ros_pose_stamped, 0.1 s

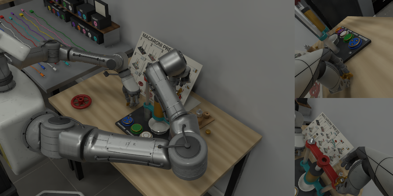R 609 -243 1070, 3 0 -100, 92 38 2, 50, tips 13 18 134, 25 84 135, 7 84 135, -11 44 71. L 614 55 776, 0 0 -100, 7 100 0, 12, tips 16 -35 133, 26 -62 135, 6 -63 135, -11 -47 60. Base. Camera -135 -847 1869, 52 53 -67, 73 -68 2
right_pose: {position: {x: 0.6089, y: -0.2434, z: 1.0696}, orientation: {x: 0.557, y: 0.831, z: 0.007, w: 0.011}}
right_gripper: {position: 0.0497}
right_thumb: {thumb_x: 0.0132, thumb_y: 0.0179, thumb_z: 0.1345}
right_index: {index_x: 0.0254, index_y: 0.0838, index_z: 0.1353}
right_middle: {middle_x: 0.0067, middle_y: 0.0839, middle_z: 0.1350}
right_ring: {ring_x: -0.0106, ring_y: 0.0438, ring_z: 0.0713}
left_pose: {position: {x: 0.6143, y: 0.0545, z: 0.7758}, orientation: {x: -0.034, y: -0.999, z: 0.000, w: 0.001}}
left_gripper: {position: 0.0118}
left_thumb: {thumb_x: 0.0160, thumb_y: -0.0345, thumb_z: 0.1335}
left_index: {index_x: 0.0260, index_y: -0.0620, index_z: 0.1353}
left_middle: {middle_x: 0.0062, middle_y: -0.0631, middle_z: 0.1347}
left_ring: {ring_x: -0.0111, ring_y: -0.0470, ring_z: 0.0602}
base: {forward: 0.0000, left: 0.0000, turn_left: 0.000}

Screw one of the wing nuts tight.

right_pose: {position: {x: 0.6176, y: -0.2195, z: 1.0693}, orientation: {x: 0.556, y: 0.831, z: 0.006, w: 0.010}}
right_gripper: {position: 0.0516}
right_thumb: {thumb_x: 0.0130, thumb_y: 0.0167, thumb_z: 0.1343}
right_index: {index_x: 0.0253, index_y: 0.0830, index_z: 0.1353}
right_middle: {middle_x: 0.0067, middle_y: 0.0840, middle_z: 0.1350}
right_ring: {ring_x: -0.0106, ring_y: 0.0437, ring_z: 0.0714}
left_pose: {position: {x: 0.6147, y: 0.0549, z: 0.7749}, orientation: {x: -0.034, y: -0.999, z: 0.000, w: 0.001}}
left_gripper: {position: 0.0000}
left_thumb: {thumb_x: 0.0140, thumb_y: -0.0537, thumb_z: 0.1265}
left_index: {index_x: 0.0236, index_y: -0.0515, index_z: 0.1314}
left_middle: {middle_x: 0.0063, middle_y: -0.0554, middle_z: 0.1313}
left_ring: {ring_x: -0.0111, ring_y: -0.0471, ring_z: 0.0602}
